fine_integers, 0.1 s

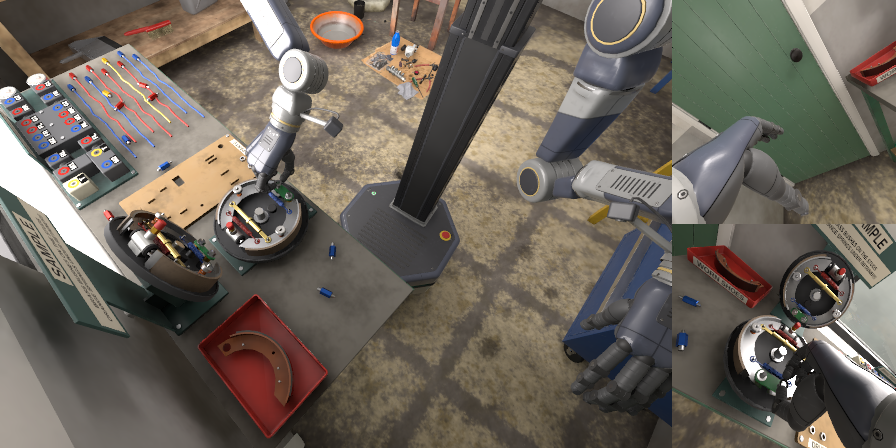R 441 -195 73, 0 0 -100, 99 -14 0, 5, tips 18 32 107, 19 59 107, 6 45 65, -10 42 57, -22 41 52. L 443 404 164, 29 0 -96, -96 0 -29, 96, tips 15 12 123, 21 -106 124, 4 -106 125, -13 -107 122, -28 -104 102. Base. Camera 700 138 640, -40 -27 -88, -59 81 2
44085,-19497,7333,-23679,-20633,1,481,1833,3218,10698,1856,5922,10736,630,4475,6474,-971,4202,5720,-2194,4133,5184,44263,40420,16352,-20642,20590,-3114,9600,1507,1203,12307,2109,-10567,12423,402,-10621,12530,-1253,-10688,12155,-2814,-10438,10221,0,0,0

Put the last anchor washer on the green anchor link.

44074,-19513,7351,-23677,-20637,3,33,1854,3582,10525,1928,5494,10520,631,4484,6475,-982,4142,5784,-2150,4087,5216,44278,40434,16340,-20639,20589,-3109,9600,1507,1203,12307,2109,-10567,12423,402,-10621,12530,-1253,-10688,12155,-2814,-10438,10222,2,1,0
